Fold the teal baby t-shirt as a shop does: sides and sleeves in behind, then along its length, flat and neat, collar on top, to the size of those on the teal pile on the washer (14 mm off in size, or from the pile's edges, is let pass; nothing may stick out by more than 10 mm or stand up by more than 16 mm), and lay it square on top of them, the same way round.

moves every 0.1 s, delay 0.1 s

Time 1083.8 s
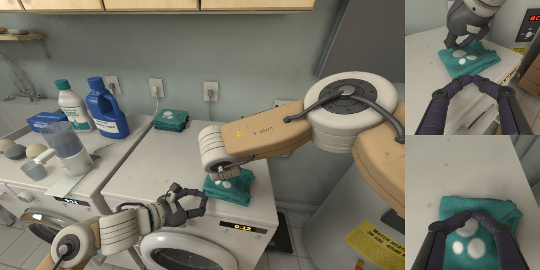C537 R525615352520575563595500470000t500491646i500505646e552530300 L501612321571541557562500422000t500507645i500493646e415613248 E497536

R501506499501500500500 L493498489
R501506499t500506497i500491496 L493498488
R501506499t500513494i500481490 L493497488
R501505499t500519490i500473483 L493498489
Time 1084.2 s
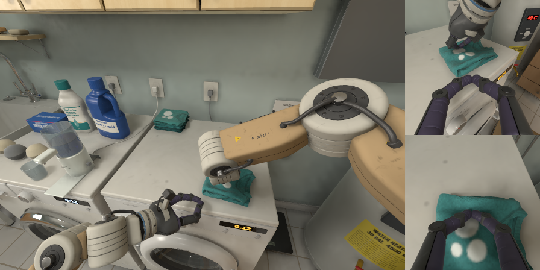C537 R525618353520575563595500470000t500492645i500504646e551533300 L498611317571541557562500422000t500507645i500493646e412613245 E497536

R501502500 L493498489
R502500502 L493498489
R503499505 L493498489
R503499507 L493498489
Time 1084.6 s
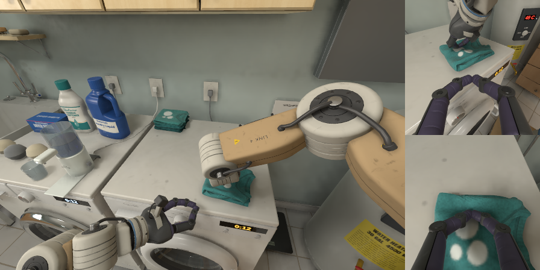C537 R525620353520575563595500470000t500493645i500503646e552534301 L494611312571541557562500422000t500507645i500493646e407613241 E497536

R503499509 L493498489
R503499511 L493498488
R504498512 L493498488
R504498513 L495498491
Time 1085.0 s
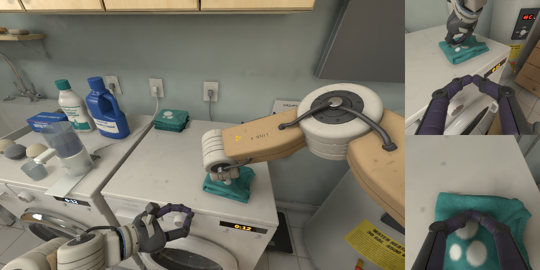C537 R526620357520575563595500470000t500493645i500504646e552534301 L491611308571541557562500422000t500507645i500493646e404612239 E497536

R504499514 L498499495
R504499515
R504499516e505508501
R504499516e506511502
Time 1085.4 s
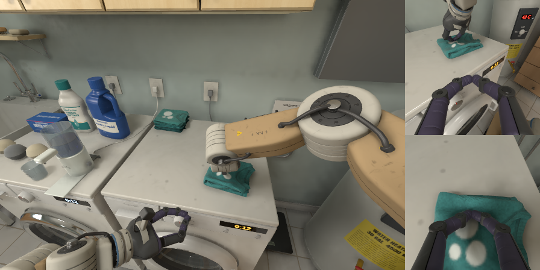C537 R528620363520575563595500470000t500493645i500504646e553535301 L489610306571541557562500422000t500507645i500493646e402612237 E497536

R505499516e503508502 Le498498503
R505498515
R504499515 Li500504499
R504498515
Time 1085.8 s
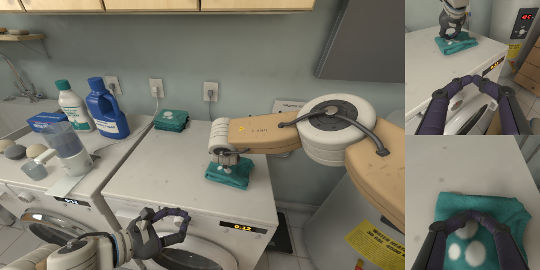C537 R529620371520575563595500470000t500493645i500504646e553539302 L490610306571541557562500422000t500507645i500493646e401611237 E497536

R503499513 Li500504498
R503499512e500509502 Li500504498
R503499511e500510501
R504499510e499508500
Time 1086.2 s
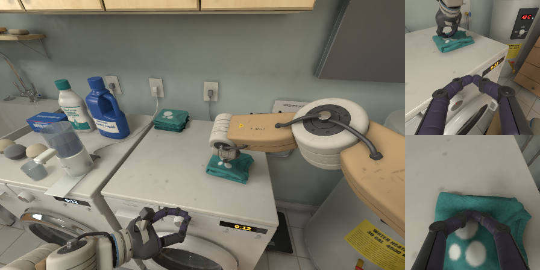C537 R530620376520575563595500470000t500493645i500504646e553541302 L490610306571541557562500422000t500507645i500493646e401611237 E497536

R503498507
R502499505
R502499503
hold
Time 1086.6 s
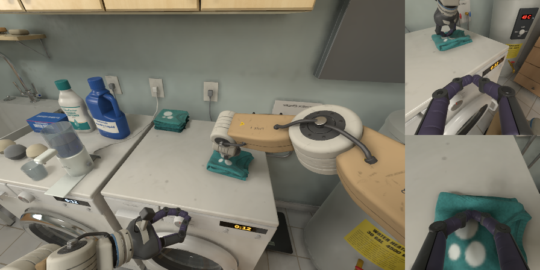C537 R531620380520575563595500470000t500493645i500504646e552543302 L490611306571541557562500422000t500507645i500493646e401611237 E497536

R502498500
hold
hold
R501499499
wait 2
R502499498
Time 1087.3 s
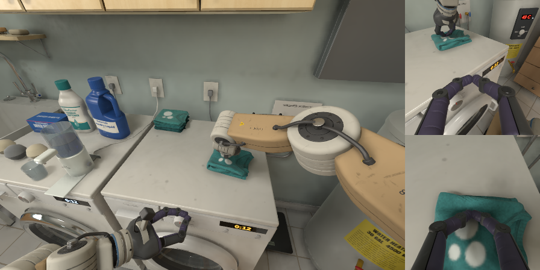C537 R531620381520575563595500470000t500493645i500504646e552543302 L490610306571541557562500422000t500507645i500493646e401611237 E497536

R504499498 Li500503499 B500501502
R509499497 B501502504
R513499495500501500500 B502504506
R517499494500502500500 Lt500499499 B503506509
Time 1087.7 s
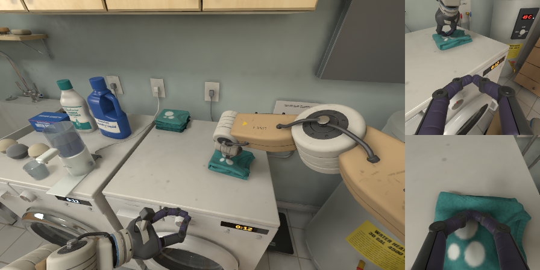C537 R534620380520575563595500470000t500493645i500503646e555542302 L489610306571541557562500422000t500507645i500493647e401611237 E497536

R522499492500503500500 B504508512
R525499491500503500500 Lt500498499 B505509514
R530498490500503500500 B506511516
R533499488499504500500 B506512518
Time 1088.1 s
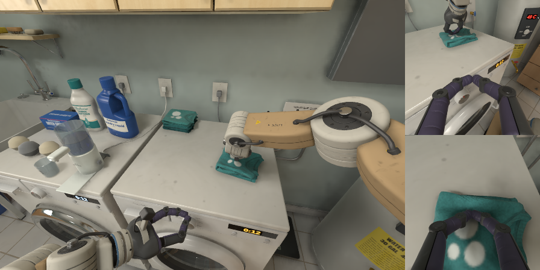C537 R542620377522574563594500467000t500493645i500504646e562540303 L489610306572541557562500422000t500507645i500493646e402611237 E497536

R535499486499504500500 B506513520
R537498485500505500500 B506514522
R539499484500505500500 B507514523
R539499483500505500500 B507514523
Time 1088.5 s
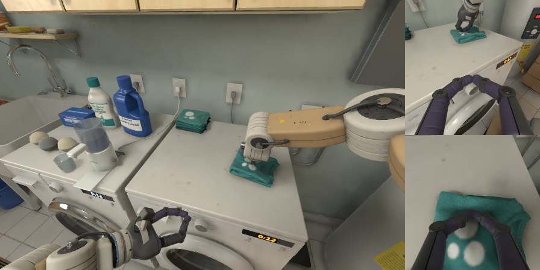C537 R557620372526575561592500461000t500493645i500504646e576537303 L489610306572541557562500422000t500507645i500493646e402611237 E497536

R540499483500505500500 B508515523
R539499482499505500500 B508515523
R539499481499505500500 B507515523
R537499481500504500500 Li500504498 B507515522
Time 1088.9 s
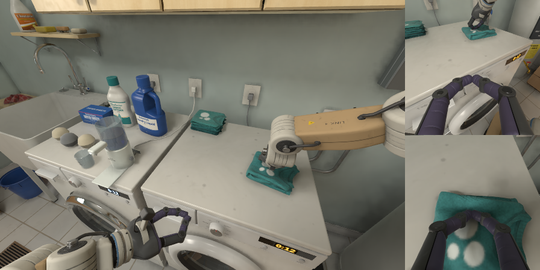C537 R573620364530575559589500455000t500493645i500504646e589535300 L489611306572541557562500422000t500507645i500493646e402611237 E497536

R535499481500504500500 B507514522
R532499483500504500500 B506513521
R529499484500504499500 B506512518
R526499484500504499500 B506511516
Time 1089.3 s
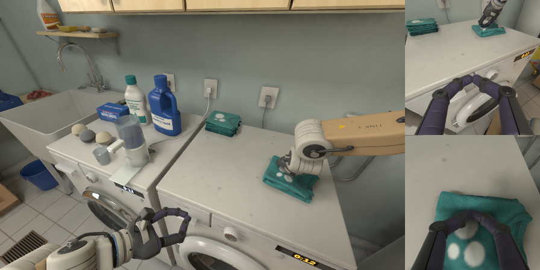C537 R587620357533575558586501450000t500493645i500504646e601534296 L489611306572541557562500422000t500507645i500494646e402611237 E497536

R522499486499503500500 B505509514
R519499488499503500500 Li500503499 B504508512
R515499490500502500500 L500498499 B503506510
R510499493 B502505507
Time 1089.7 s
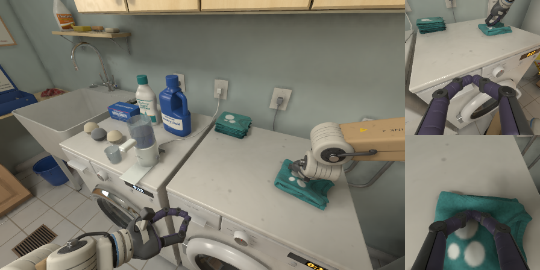C537 R597620351536575556584500446000t500493645i500504646e609533292 L489610306572541557562500422000t500507645i500493646e401611237 E497536

R506499496500501500500 B501503504
R503498497
R503498497 B501501502
R506499494500501500500 B502502504
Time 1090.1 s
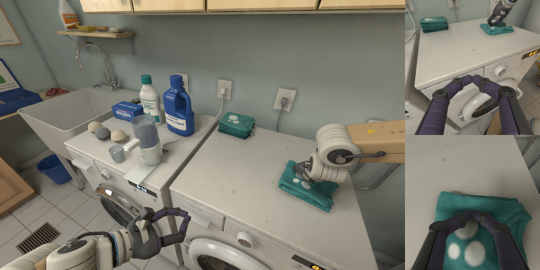C537 R599620350536575555584500445000t500493645i500504646e610533291 L489610306571541557562500422000t500507645i500493646e401611237 E497536

R510499491 B503504507
R514499488500502500500e509497493 B505505510
R517499484500503500500e511496491 B506506512
R520499482500504500500e515499488 B507507515
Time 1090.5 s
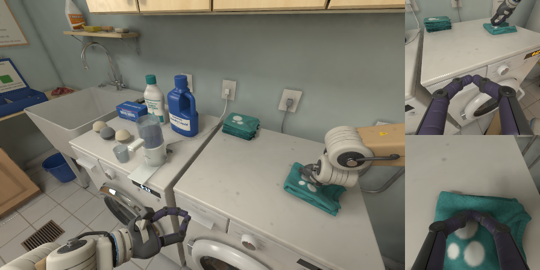C537 R603620346537575555582500443000t500493645i500504646e614532288 L489610306571541557562500422000t500507645i500493646e401611238 E497536

R523498479500503500500 B508509517
R525498477500504499500 B509510519
R527499474500504499500 B510511520
R529499472500505500500 B511512521
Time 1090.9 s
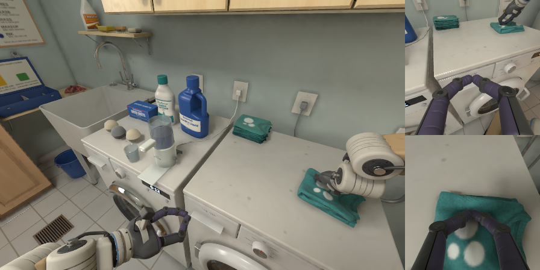C537 R613620337540575553579500439000t500493645i500504646e622532281 L489610306571541557562500422000t500507645i500493646e401611238 E497536

R529499471500505500500 B511512522
R529498469500505500500 B511512524
R529498468500504499500 B511512524
R529499468500505499500 B511513524
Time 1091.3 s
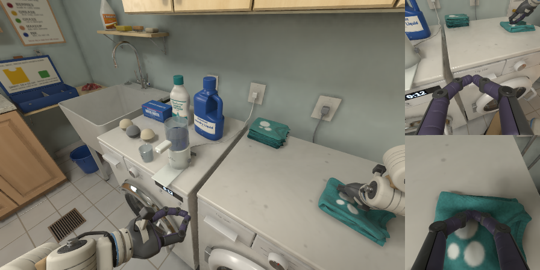C537 R626620325543575550575501434000t500493645i500504646e632535268 L489610306572541557562500422000t500507645i500493646e401611238 E497536

R528499469500505500500 B511512523
R526498469500505500500 B511512522
R525499470500504500500 B510511521
R523499471500504499500 B510511520
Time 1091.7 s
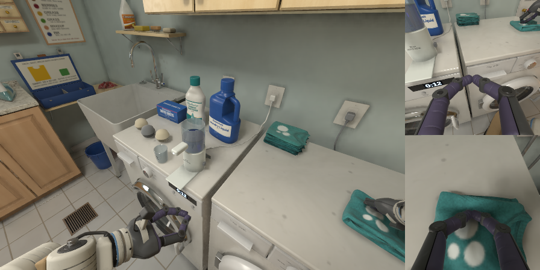C537 R637620312546575547571501429000t500493645i500504646e641542249 L489610306572541557562500422000t500507645i500493646e401611238 E497536

R520499473500504499500 B509510519
R517498477500504499500e501526464 B508509516
R515498480500503500500e498525466 B507507514
R512499483500502500500e496519473 B505506512
